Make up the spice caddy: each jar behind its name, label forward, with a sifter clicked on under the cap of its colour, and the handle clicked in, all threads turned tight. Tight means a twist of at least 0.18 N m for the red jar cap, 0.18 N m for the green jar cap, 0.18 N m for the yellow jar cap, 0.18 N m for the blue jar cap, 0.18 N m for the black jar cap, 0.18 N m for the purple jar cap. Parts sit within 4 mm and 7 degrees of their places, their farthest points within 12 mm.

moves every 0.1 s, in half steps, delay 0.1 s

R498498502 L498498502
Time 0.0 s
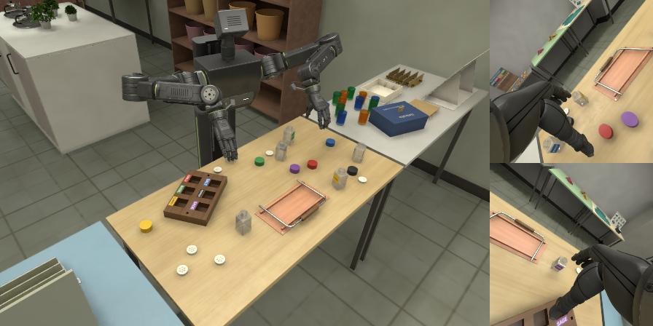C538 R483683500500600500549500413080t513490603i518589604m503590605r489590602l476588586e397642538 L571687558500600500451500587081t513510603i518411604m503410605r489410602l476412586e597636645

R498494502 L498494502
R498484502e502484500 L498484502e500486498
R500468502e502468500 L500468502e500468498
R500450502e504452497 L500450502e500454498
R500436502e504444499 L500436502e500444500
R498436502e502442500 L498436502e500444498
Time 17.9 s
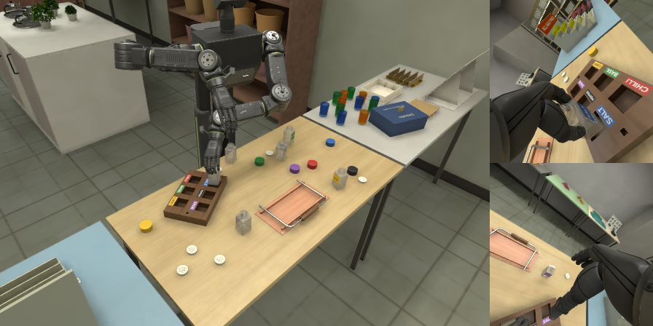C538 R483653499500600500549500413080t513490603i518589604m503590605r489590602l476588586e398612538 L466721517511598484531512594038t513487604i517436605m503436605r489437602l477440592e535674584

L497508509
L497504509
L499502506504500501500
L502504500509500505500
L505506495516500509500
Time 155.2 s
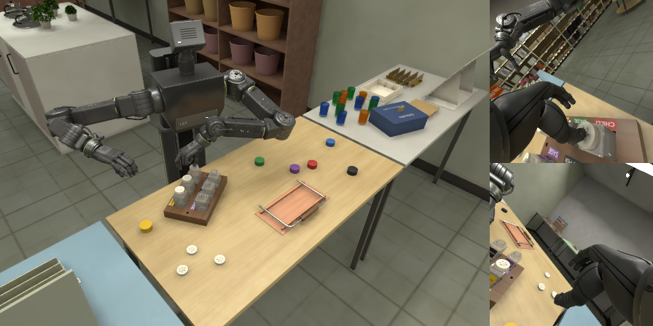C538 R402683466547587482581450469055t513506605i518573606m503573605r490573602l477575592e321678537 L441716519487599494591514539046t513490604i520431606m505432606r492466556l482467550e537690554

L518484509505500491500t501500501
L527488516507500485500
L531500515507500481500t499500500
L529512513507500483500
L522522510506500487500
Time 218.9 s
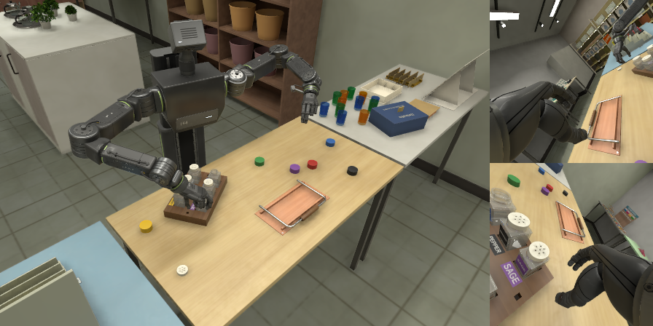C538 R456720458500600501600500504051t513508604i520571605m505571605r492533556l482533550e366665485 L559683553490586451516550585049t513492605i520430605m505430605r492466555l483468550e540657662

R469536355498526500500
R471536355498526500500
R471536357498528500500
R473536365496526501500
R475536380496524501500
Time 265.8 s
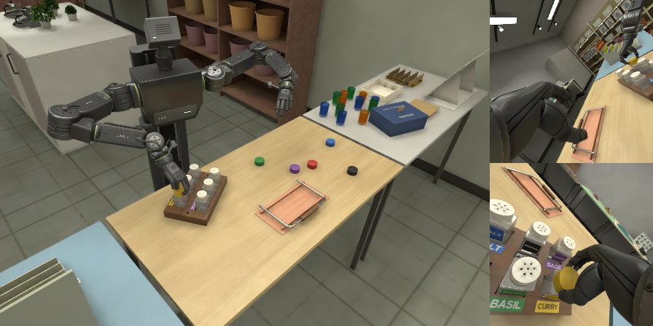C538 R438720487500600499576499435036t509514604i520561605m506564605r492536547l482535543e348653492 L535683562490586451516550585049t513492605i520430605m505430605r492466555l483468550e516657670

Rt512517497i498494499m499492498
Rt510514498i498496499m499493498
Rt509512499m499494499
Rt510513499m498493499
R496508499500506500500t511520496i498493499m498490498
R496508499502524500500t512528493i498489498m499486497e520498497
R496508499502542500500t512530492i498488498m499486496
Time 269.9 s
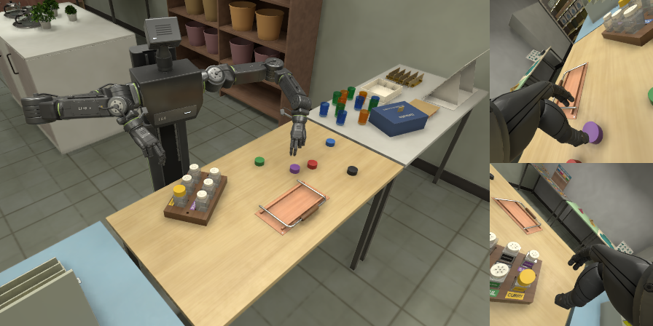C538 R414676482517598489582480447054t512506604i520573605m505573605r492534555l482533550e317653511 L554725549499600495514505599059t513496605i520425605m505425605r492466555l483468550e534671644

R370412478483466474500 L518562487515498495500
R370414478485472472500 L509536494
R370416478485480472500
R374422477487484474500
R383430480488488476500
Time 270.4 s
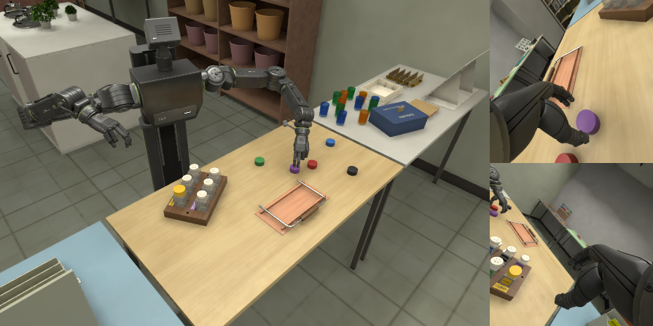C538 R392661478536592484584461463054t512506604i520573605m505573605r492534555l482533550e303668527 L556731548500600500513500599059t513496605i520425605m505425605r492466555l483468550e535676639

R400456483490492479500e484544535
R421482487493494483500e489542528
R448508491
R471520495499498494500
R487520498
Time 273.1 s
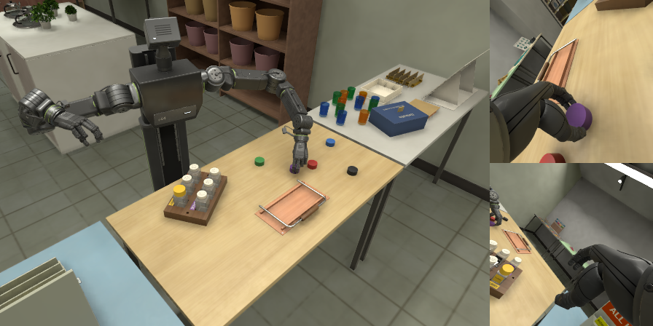C538 R377658474547587482581450469054t512506604i520573605m505573605r492534555l482533550e300677534 L556741548500600500513500599037t513486604i520436605m505437605r492466554l482468549e535679638

Lt504461485i498523494m499521493l501500498
Lt503465488i498521495m499519494r499500498
Lt503471491i498517496m500516495r499500498l501500498
Lt502479495i498512498m500511497r500500498l500500498
Lt501484497i498509499m500508498r500500498l500500498
Lt501489498i499507499m500506499r500500498l500500498
L500494502t501493499i499505499m500504499r500500498
L498482500500498500500t501494499m500503499r500499499l500499499
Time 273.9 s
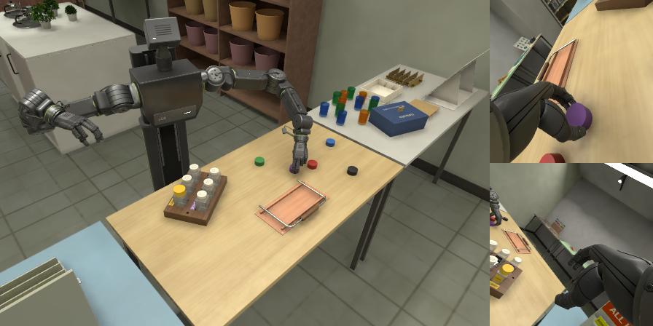C538 R377658474547587482581450469054t512506604i520573605m505573605r492534555l482533550e300677534 L556741548500600500513500599038t513488604i520436605m505437605r492466549l482467544e535679638

L484466491500494500500t501490499i499506499m500505499
L461450476500488500500t501484497i499508499m500507498l500499500
L431444455500482500500t502478496i499510499m500509498r500499499l500499500
L404446435500474500500t502477495i499511498m500510497l500499499
L385452422500468500500t502475494i499513497m500511496e509514458
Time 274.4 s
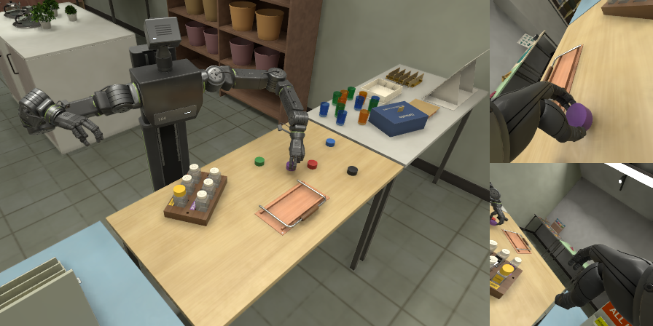C538 R377658475547587482581450469054t512506604i520573605m505573605r492534555l482533550e300677534 L547732542500600501504499600037t513487604i520436605m505438605r492465548l482466544e535678637

L376456416498464500500t502475494m500512496r499499499l500499499e509524437
L372458415498464500500t502476494e510530415
L369458413498464500500t502477495i498512498m500510497
L369458413498462500500t502480496i498511498m500509498
L369458413498462500500t501482497i499510499m500508498e494528359
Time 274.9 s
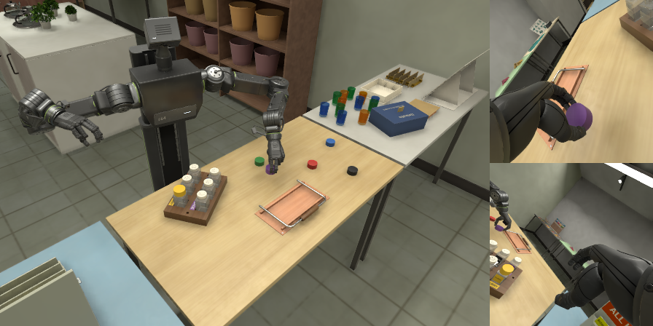C538 R377658474547587482581450469054t512506604i520573605m505573605r492534555l482533550e300677534 L522724525500600501480499598037t513487604i520437605m505438605r491464547l482465543e537684620

L369458413496462501500t501484497i499509498m500507498e488498346
L369456413498464500500t501485498i499508499e482460339
L370458415498464500500t501487498m500506498e471412331
L370458415498464500500i499507499e454368327
L372458417500462498500t501484497i499508498e426342328
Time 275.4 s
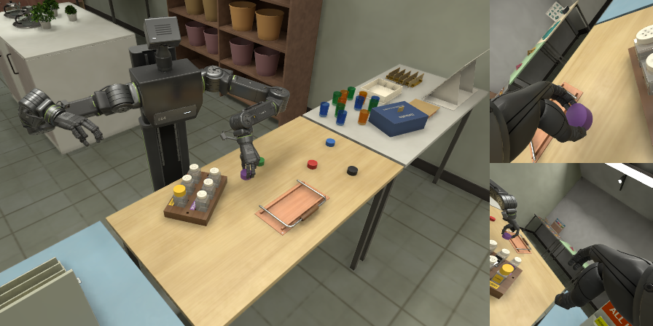C538 R377658474547587482581450469054t512506604i520573605m505573605r492534555l482533550e300676534 L492716505499600500454499589038t513488604i520437606m505438605r491464547l482465543e533675588

L376458418500462498500t501482497i499509498m500507498e399342341
L378456418500462498500t502481496i499510498m500508498e373360353
L378458418498464498500t502478495i499511498m500510497e356382373
L383460423498466500500t502477495i499512498e350402394
L395466433498470500500e358428417
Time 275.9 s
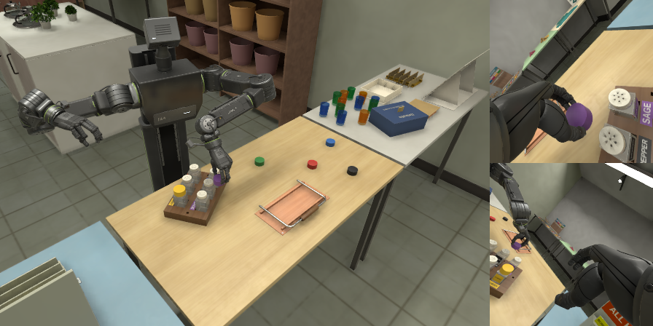C538 R376658474547587482581450469054t512506604i520573605m505573605r492534555l482533550e300676534 L470709489500600501435500576037t513487604i520437605m505438605r491464547l482465543e509648559

L418478449498476500500t502479496e384456441
L446496467e418478461
L471506483498492500500t502482497i498510498m500509498e452492478
Lt502483497i498509498m500508498
Lt501489499i499506499m500505499
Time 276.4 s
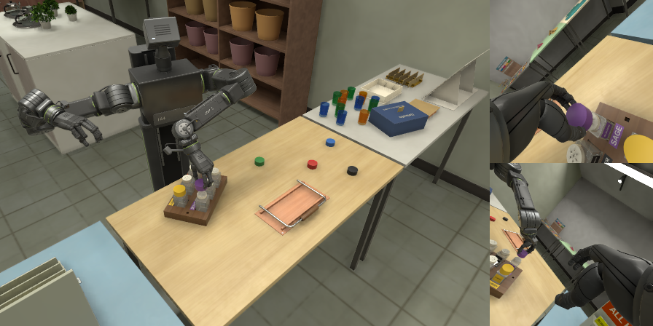C538 R377658474547587482581450469054t512506604i520573605m505573605r492534555l482533550e300676534 L459708482500600500427500568038t513488604i520437605m505438605r491464547l482465543e493642551

L498500502
Lt501488498
Lt501485498i499507499
Lm500506499
Lt501484497i499508498m500507498
hold
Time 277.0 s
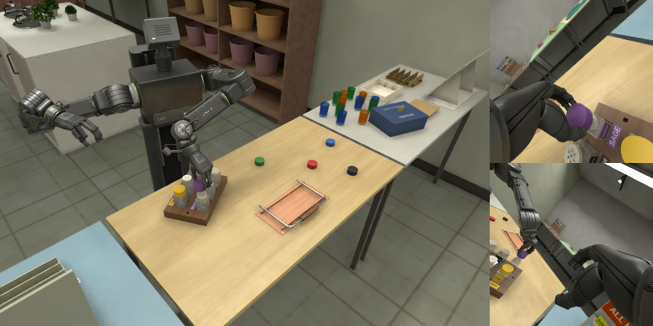C538 R376658474547587482581450469054t512506604i520573605m505573605r492534555l482533550e300676534 L459708482500600500427500568038t513488605i520437605m505438606r491464547l482465543e493642550

Li499508499
hold
L503498504t501483497i499509499
hold
Lt501484497
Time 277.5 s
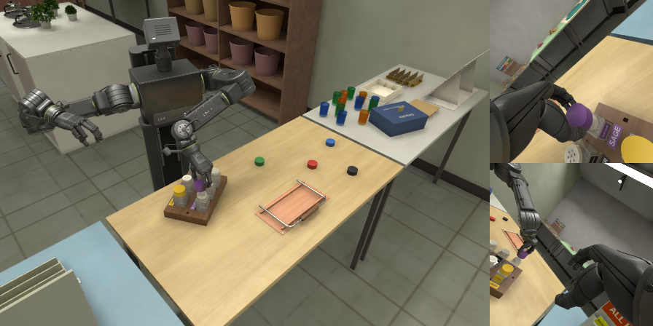C538 R376658474547587482581450469054t512506604i520573605m505573605r492534555l482533550e300676534 L459708482500600500427500568038t513487604i520437605m505438605r491464547l482465543e493642551

hold
Li499508498
Lt501485498m500506498
Li499508499
L502504502t501484498m500507498e493498497
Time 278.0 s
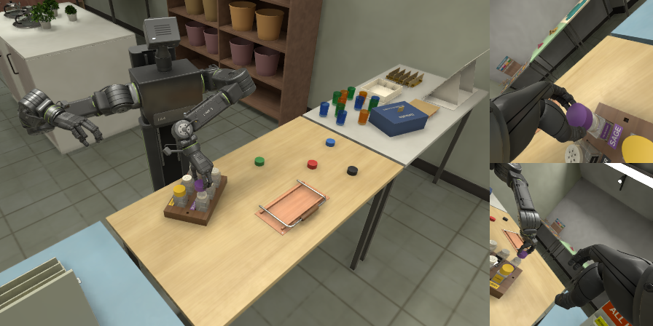C538 R377658474547587482581450469054t512506604i520573605m505573605r492534555l482533550e300676534 L459708482500600500427500568038t513488604i520437605m505438605r491464547l482465543e493642551

L504512501t501483497i499509499e491496497
L504524501e485492496
L504534501t501484497e481494493
L503540504i499508498e482500491
L501540504t501485498
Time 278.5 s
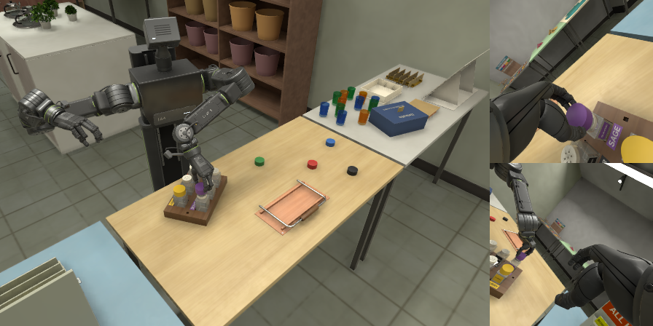C538 R376658474547587482581450469054t512506604i520573605m505573605r492534555l482533550e300676534 L460713481500600500427500568038t513487604i520437605m505438605r491464547l482465543e491641550

L501534504t501486498i499508499m500506499
L500528502t501485498
L502518502t501484497m500507498
hold
L501502504t501485498
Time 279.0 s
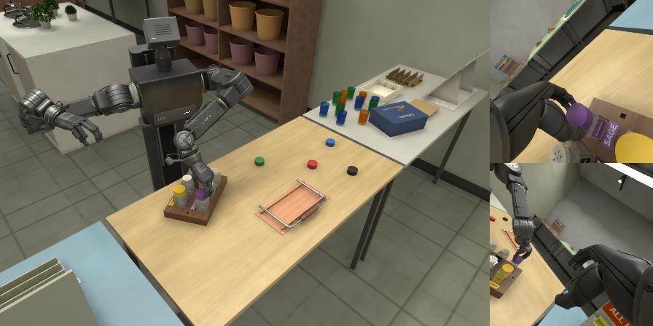C538 R377658474547587482581450469054t512506604i520573605m505573605r492534555l482533550e300676534 L460718481500600500427500568038t513487604i520437606m505438605r491464547l482465543e490643549

L501500504
Lt501486498m500506498
Li499507499
L500500502500508500500t501487498m500505499
L500502502500526500500
L502502502500550500500
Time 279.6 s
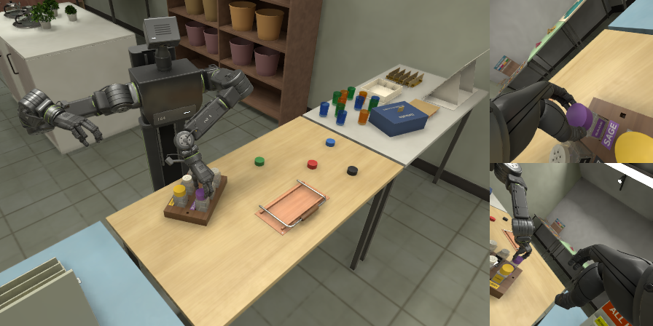C538 R376658474547587482581450469054t512506604i520573605m505573605r492534555l482533550e300676534 L459718482500600500430500571038t513488605i520437606m505438605r491464547l482465543e491643549

L500502502500574500500t500485497i499508498m500506498e561514526
L500502502500592500500t500482497i499509498m500507498
L500502500500600500500t500480496i499510498m500508498
L500502502500604500500t501476495i498512498m500510497
L500502502500606500500t501475494i498513497m500511497
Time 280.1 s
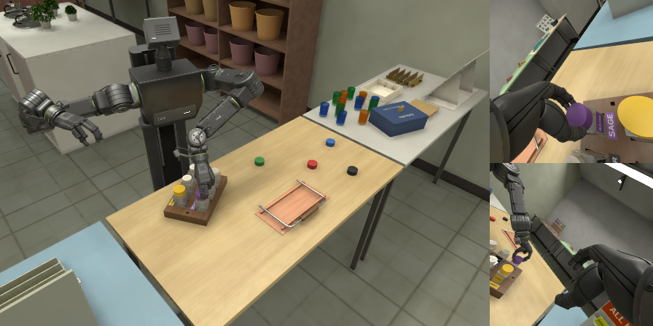C538 R377658474547587482581450469054t512506604i520573605m505573605r492534555l482533550e300676534 L459719481501600500481500598037t514487604i520437605m505438605r491464547l482465543e504646555

L500502502500606502500
L500502502500606502500t500477495
L498502502498606502500
L498502502498606502500t500480496i499512498m500510497
L498502502498606502500t500481496i499511498m500509497
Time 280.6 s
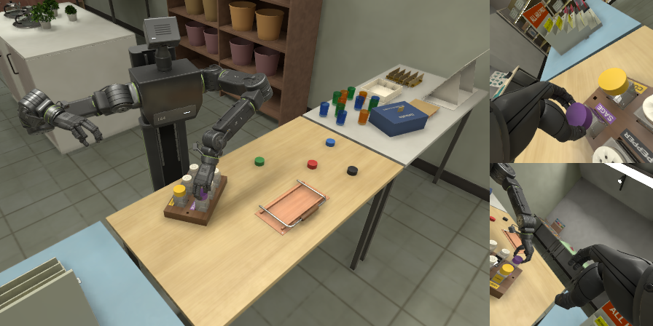C538 R376658474547587482581450469054t512506604i520573605m505573605r492534555l482533550e300676534 L459719481501600501551499586037t513487604i520436605m505438605r491464547l482465543e512654559

L498502502498606502500t500483497i499510499m500508498
L498502502498606502500t500484497
L499502504500608502500e452560460
L499502504501600504500
L499500504501586504500t500485497i499510498m500508498e435522454
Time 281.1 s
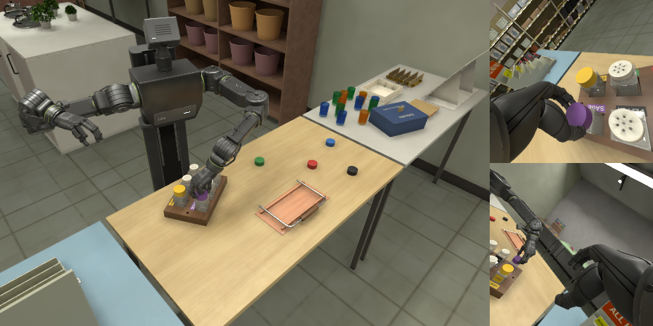C538 R376658474547587482581450469054t512506604i520573605m505573605r492534555l482533550e300677534 L459719481501600500595499532037t513487604i520436606m505438605r491464547l482465543e508669554

Re502500498 L499500506500562502500t500492499i500505499m500504499
L499500506500536500500t500499500i500499500m500501500
L501500506500518500500t500501500m500499500
Lt500501500i500498500m500498500
Lt500502500i500498500m500498500
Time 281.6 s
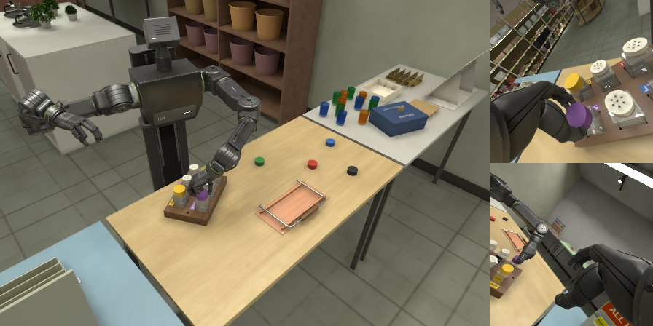C538 R377658474547587482581450469054t512506604i520573605m505573605r492534555l482533550e300677534 L459719481500600500600500504041t513489604i520434605m505436605r491464547l482465543e502670550

Lt500502500i500497500m500497500
Lt500506500i500494500m500491500r500502502l500501503
Lt500504500r500502503
Lm500495500r500501506l501502505
Lr500501505l500500503
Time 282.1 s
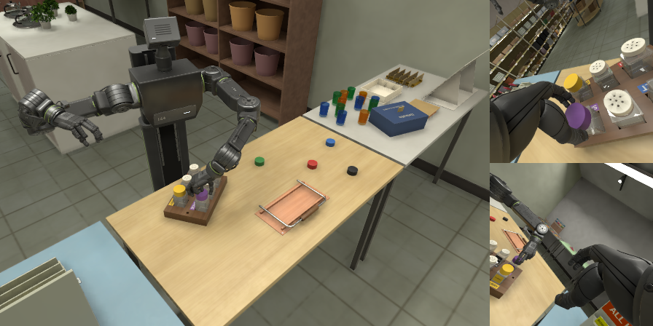C538 R377658474547587482581450469054t512506604i520573605m505573605r492534555l482533550e300677534 L459719481500600500600500504054t513494604i520428605m505427605r491466551l482466546e502670550

Ll500500502
L501498504r500500502l500500501
L501498506500490500500r500500502
L501498504500472500500l501500501
L501498504500450500500e541484527
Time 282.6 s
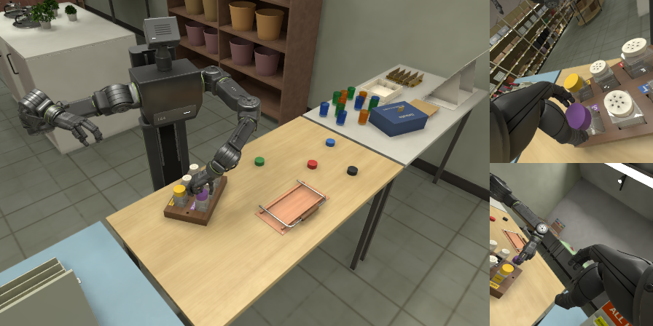C538 R376658474547587482581450469054t512506604i520573605m505573605r492534555l482533550e300677534 L459719481500600500599500512054t513494604i520428605m505427605r491466555l482467549e503670551

L503498504498426500500
L503498504498410500500l500501501
L503498504498400502500e543440535
L501498504498396502500
L499498504498396502500
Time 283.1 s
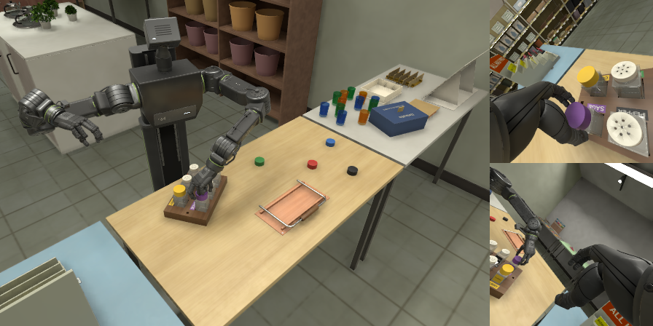C538 R377658474547587482581450469054t512506604i520573605m505573605r492534555l482533550e300677533 L459719481502600500577499563054t513494604i520428605m505427605r491466556l482467550e512661558

L499498504498396502500
L501496504498396502500e461406495
L501496504498396502500e466448490
L502496502498394502500e477494484
L502496500496394503500e477520475
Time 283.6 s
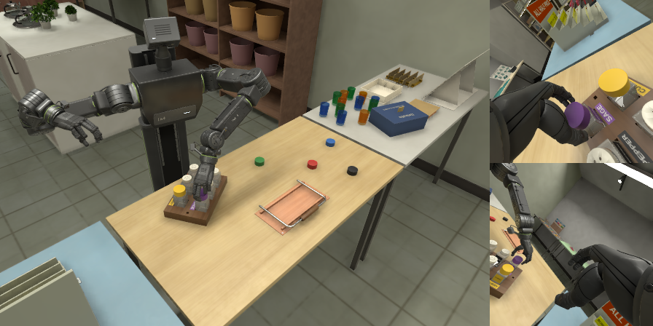C538 R376658474547587482581450469054t512506604i520573605m505573605r492534555l482533550e300677533 L459719482501600501510498599054t513494604i520428605m505427605r491466556l482467550e507645558

L502496498496392501500
L502496500496392501500
L500496502498392500500e432500459
L501498504498402500500t499494500i500505500m500506500e426494460
L501498504500416498500i500510500m500511500e423482467
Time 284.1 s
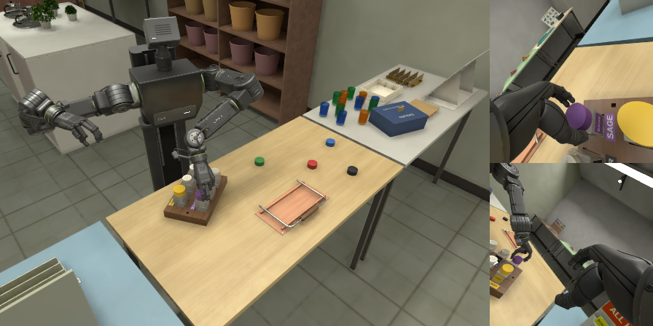C538 R376658474547587482581450469054t512506604i520573605m505573605r492534555l482533550e300677533 L459719481499600500443500582048t513491604i520430605m505430605r491466556l482467550e498647551

L501498504500438498500i500505500m500505500e435480475
Lt500496500i500505500m500505500
Lt501500500i500501500m500501500
L503498504500494500500t502484498i499509499m500508498r500500499l501500499
L501498504500508500500t503468491i498516496m500515495r500500497l501500498
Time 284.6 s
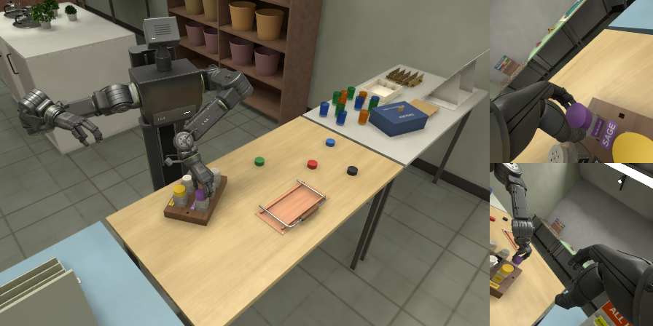C538 R377658474547587482581450469054t512506604i520573605m505573605r492534555l482533550e300677534 L459719481500600500427500568039t512488604i520436606m505437605r491466556l482467550e490644548

L500498502500526500500t505458483i498522494m500520492
L500498502500550500500t504462486i498520494m500517493l501500498
L500498502500574500500t503466489i498520495m499518494r500500498l501500498
L500500502500590500500t502472492i498516496m499514496r500500498
L500500502500600500500t502480495i498512497m500510497r500500498l500500498
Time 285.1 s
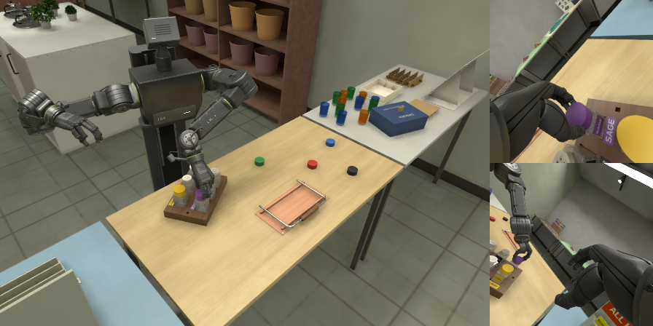C538 R377658474547587482581450469054t512506604i520573605m505573605r492534555l482533550e300677534 L459719481501600500460500592036t512486605i521437605m504438605r492467552l483467546e498644552

L500500502500604502500t501485497i498509498m501507498r500500498l500500498
L498498502500604502500t501489498i499507499m501505499r500500498
L499498504500604502500t500491499i499506499m500504499r500500498l500499498
L499498504498604500500t499493499i500505499m500503499r500499498l500499499
L501500504498606500500t500488498i499507499m500505499r500499499
